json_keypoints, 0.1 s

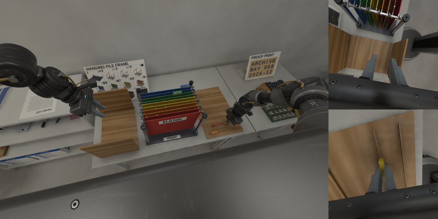R 402 -545 27, 0 0 -100, -100 -1 0, 8. L 448 198 376, -1 -34 -94, -100 2 0, 31. Base. Head -12 59. Camera 116 -14 859, 50 -11 -86, -21 -98 0
{"right": {"points": [402.4, -544.7, 146.9, 416.1, -544.9, 26.9, 388.3, -545.2, 27.0]}, "left": {"points": [449.1, 239.3, 488.3, 423.0, 198.6, 375.6, 473.6, 197.8, 375.6]}, "base": [0.0, 0.0, 0.000], "head": [-0.210, 1.032]}

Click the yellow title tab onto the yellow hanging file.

{"right": {"points": [402.7, -543.8, 166.7, 412.5, -544.0, 46.7, 392.5, -544.2, 46.7]}, "left": {"points": [449.0, 239.1, 488.4, 423.0, 198.6, 375.6, 473.6, 197.7, 375.6]}}
